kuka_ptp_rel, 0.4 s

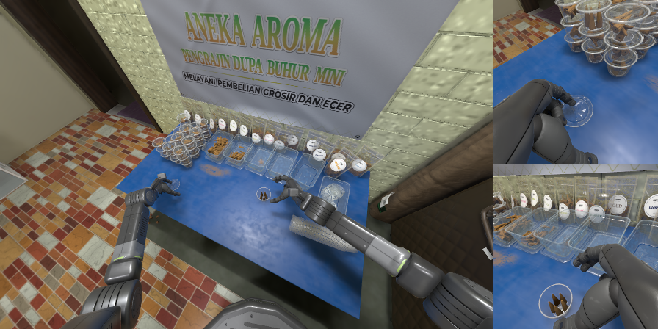R joints 64 28 -68 80 -165 23 -87, 646 -19 387, 9 69 -72, 99 -12 0, 84, tips 15 -2 124, 24 96 125, 6 96 125, -10 40 66, -21 39 60. L joints 41 20 16 66 19 -43 35, 642 468 329, 29 -31 -91, -65 -75 4, 54, tips 15 1 124, 15 -93 126, 6 -43 74, -10 -40 66, -22 -39 59. Torso joints 21. Camera 324 14 1027, 57 13 -81, 13 -99 -7

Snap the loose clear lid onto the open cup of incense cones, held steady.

R: PTP_REL {A1 -0.03, A2 0.02, A3 0.03, A4 0.07, A5 -0.04, A6 0.03, A7 0.01}
R: GRIP(83.9)
L: PTP_REL {A1 7.33, A2 2.75, A3 -1.64, A4 -11.87, A5 3.13, A6 5.17, A7 -4.65}
L: GRIP(54.2)
